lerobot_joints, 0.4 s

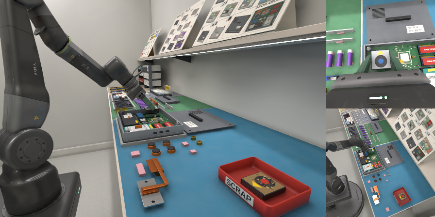R joints -41 15 112 -49 32 -101, 489 204 68, 62 1 -79, 2 -100 0, 57. Torso joints 257. Base. Camera 322 -582 256, 27 93 -24, 96 -29 -3
{"j1.pos": -41.4, "j2.pos": 15.3, "j3.pos": 111.9, "j4.pos": -49.3, "j5.pos": 31.9, "j6.pos": -101.4, "grip.pos": 52, "t1.pos": 256.6, "forward.pos": 0.0, "left.pos": 0.0, "turn_left.pos": 0.0}

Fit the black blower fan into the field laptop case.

{"j1.pos": -40.4, "j2.pos": 17.6, "j3.pos": 114.6, "j4.pos": -56.0, "j5.pos": 28.2, "j6.pos": -94.4, "grip.pos": 46, "t1.pos": 256.6, "forward.pos": -0.1, "left.pos": 0.0, "turn_left.pos": 0.0}
